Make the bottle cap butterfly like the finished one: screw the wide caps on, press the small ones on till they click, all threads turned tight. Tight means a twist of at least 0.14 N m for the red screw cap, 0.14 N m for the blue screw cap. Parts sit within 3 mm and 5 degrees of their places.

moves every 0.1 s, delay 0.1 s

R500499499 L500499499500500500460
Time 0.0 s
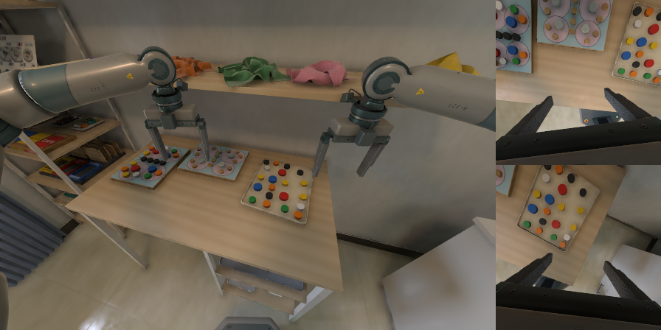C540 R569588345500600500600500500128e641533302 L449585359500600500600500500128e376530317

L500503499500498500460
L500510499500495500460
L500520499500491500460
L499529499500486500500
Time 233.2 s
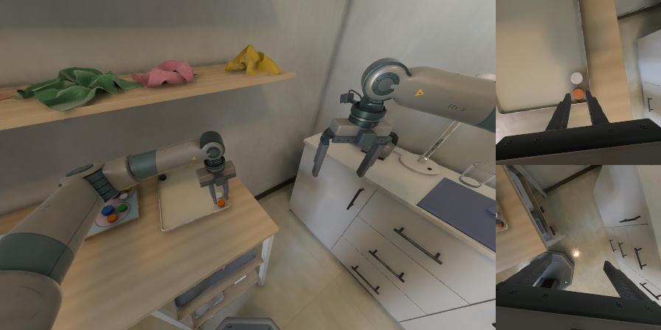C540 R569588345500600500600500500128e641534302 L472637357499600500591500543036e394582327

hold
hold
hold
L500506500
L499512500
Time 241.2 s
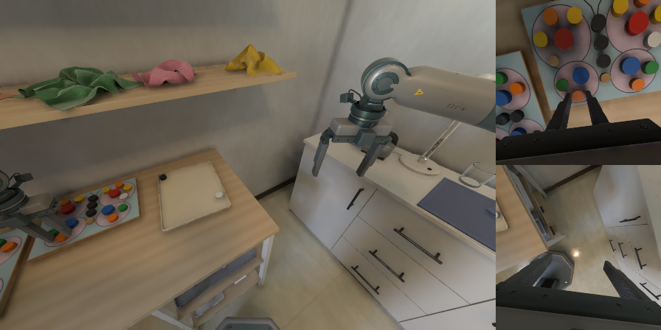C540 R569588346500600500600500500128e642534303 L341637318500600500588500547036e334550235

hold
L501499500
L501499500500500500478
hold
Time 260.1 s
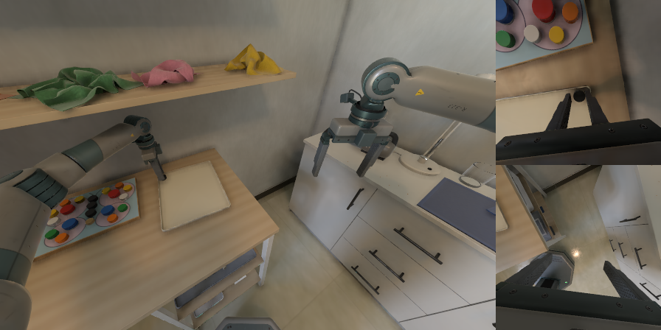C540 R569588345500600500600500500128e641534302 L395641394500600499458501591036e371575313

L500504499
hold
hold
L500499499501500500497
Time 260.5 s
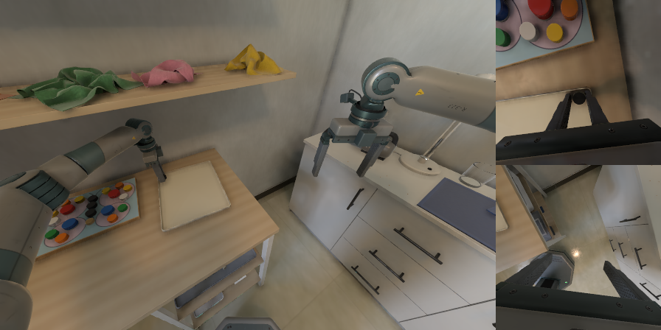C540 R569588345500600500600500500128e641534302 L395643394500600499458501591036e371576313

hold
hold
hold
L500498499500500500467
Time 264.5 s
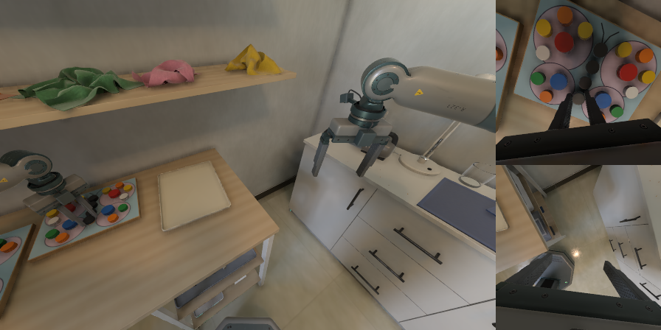C540 R569588346500600500600500500128e642534303 L352639334500600499545501589030e336559252

hold
L501501499500500500510
L501501499500500500506
hold
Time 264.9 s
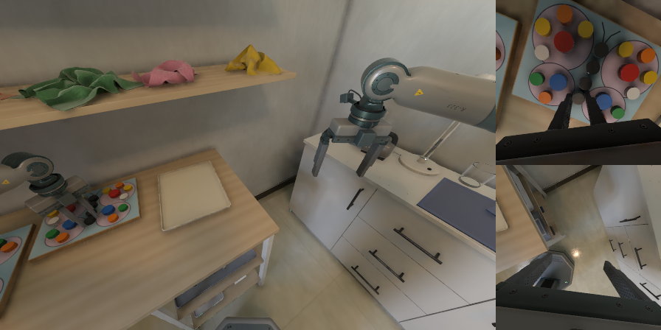C540 R569588346500600500600500500128e641534303 L352640334500600500545500589041e335560252

hold
L501497499
L501488499
L501480499
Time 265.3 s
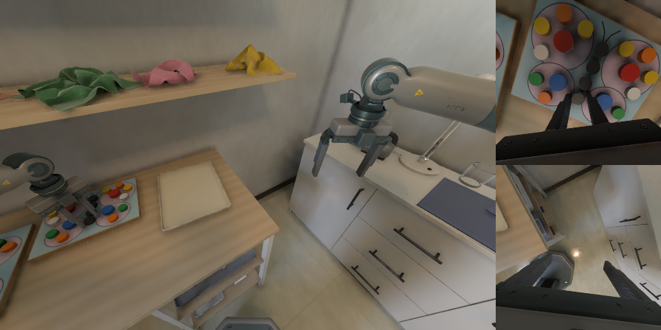C540 R569588346500600500600500500128e641534303 L352640334500600500545500589036e336560252

L501481498
L503489498
hold
hold
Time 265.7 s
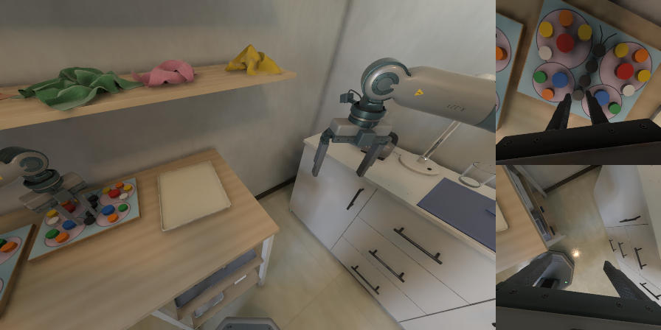C540 R569588346500600500600500500128e641534303 L353635334500600500545500589036e335559251

hold
L501499499500500500478
hold
hold
hold
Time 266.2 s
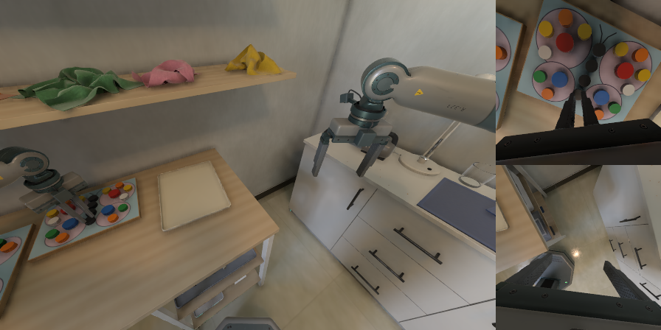C540 R569588346500600500600500500128e641534303 L353635334500600500545500589014e335559251

L500501499
L500503499
L501509499
L501516499
L501517499
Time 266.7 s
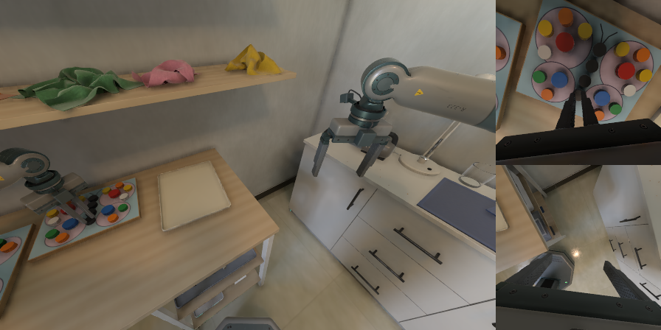C540 R569588346500600500600500500128e641534303 L353636334500600499545501589014e335559251

hold
hold
hold
hold
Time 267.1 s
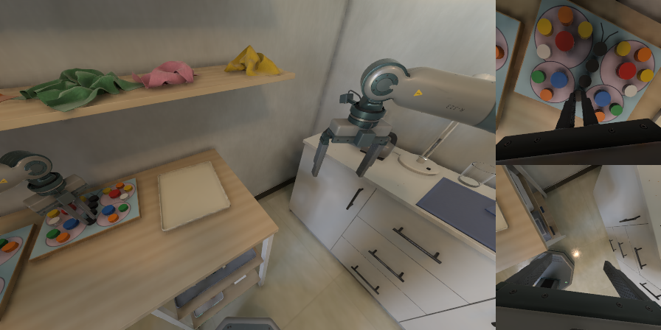C540 R569588346500600500600500500128e641534304 L352637335499600500545500589014e335560252

hold
L500504499
L501494499
L505486495
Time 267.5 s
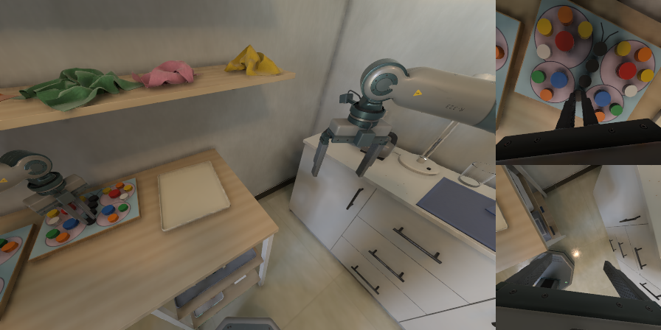C540 R569588346500600500600500500128e641534304 L352637334500600500545501589014e335559252

L510480489
L518481479
L524487472501500500540
L529488467500500500540
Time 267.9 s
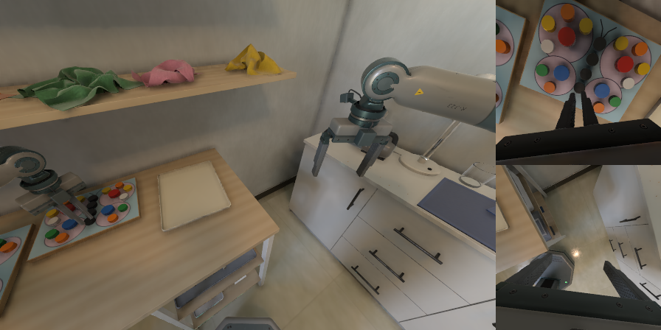C540 R569588346500600500600500500128e641534303 L357632330500600500545500589019e335557249

L531484464500500500540
L531481464500500499526
L529480467
L523484474
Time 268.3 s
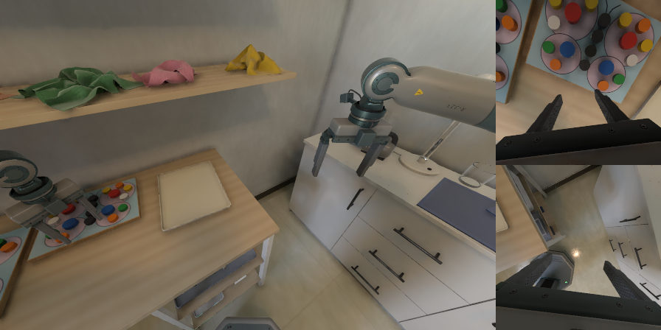C540 R569588346500600500600500500128e641534303 L367627318499600500545500589080e334553241

L517488481
L510493488499500500500
L506496493
hold
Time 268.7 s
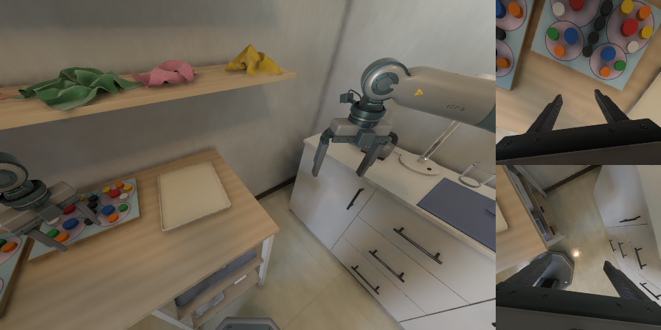C540 R569588346500600500600500500128e641534303 L372623312500600500545500589080e334550236

hold
hold
hold
hold
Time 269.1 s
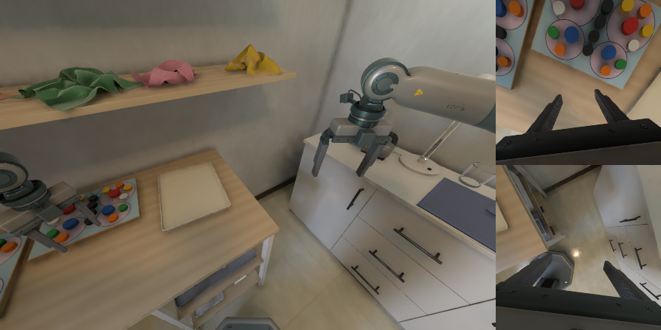C540 R569588346500600500600500500128e641534303 L373623312500600500545500589080e334550236

hold
hold
hold
hold
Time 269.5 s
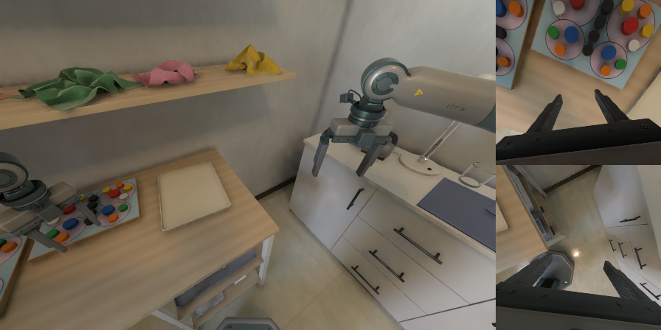C540 R569588346500600500600500500128e641534303 L373623312500600500545500589080e334550236

done
